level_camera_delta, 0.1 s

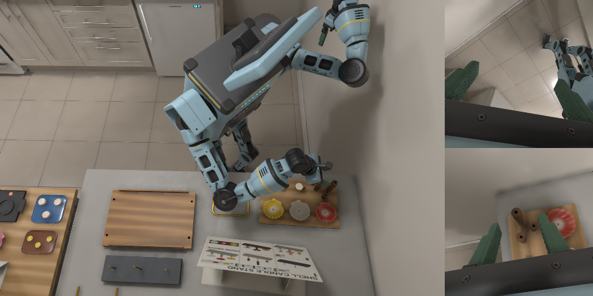R 394 1169 462, 70 71 -2, -3 1 -100, 54. L 455 1004 1061, -1 100 1, -73 0 -68, 110. Base. Camera 1378, -2 89 45, 100 2 0

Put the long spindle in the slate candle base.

R541523514500509510498 L500500500500500500500
